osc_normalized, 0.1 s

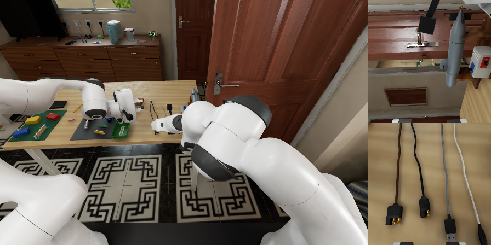R 629 91 93, 69 28 -67, 26 -96 -14, 26. L 668 237 208, 29 -96 -3, 1 4 -100, 28. Camera -80 0 742, 75 0 -66, 0 -100 0

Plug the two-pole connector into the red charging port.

[0.010, 0.023, -0.024, -0.054, -0.042, 0.064, 0.35, 0.007, -0.008, -0.007, -0.019, -0.025, 0.007, 0.30]
